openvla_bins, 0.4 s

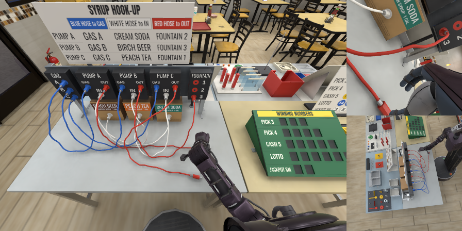R 146 141 666, 38 47 80, -3 -86 52, 43, tips 13 11 105, 20 67 105, 5 67 105, -8 34 55, -18 33 50. Base. Head -9 49. Camera 664, 0 -66 -75

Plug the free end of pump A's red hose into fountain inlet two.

129 134 134 128 133 133 138 128 128 128 128 128 128 128 128 128 128 128 128 128 128 128 128 128 128 128 128
